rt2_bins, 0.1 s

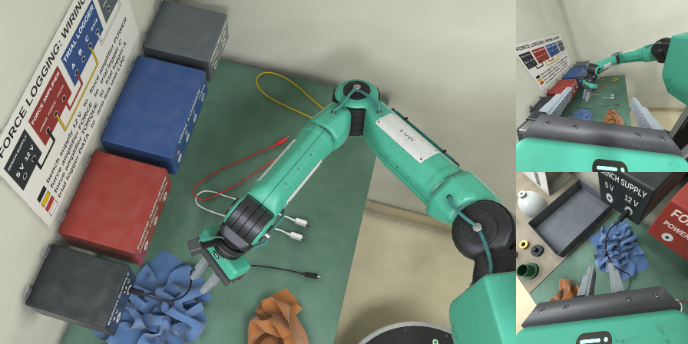R 602 -288 1055, 52 28 -81, 49 -87 1, 25. L 526 72 1347, -21 -95 -24, -90 28 -33, 110. Camera 523 45 2266, -5 -42 -90, -99 12 0

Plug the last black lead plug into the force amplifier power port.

0 117 125 124 128 128 153 198 128 128 128 128 128 128 0
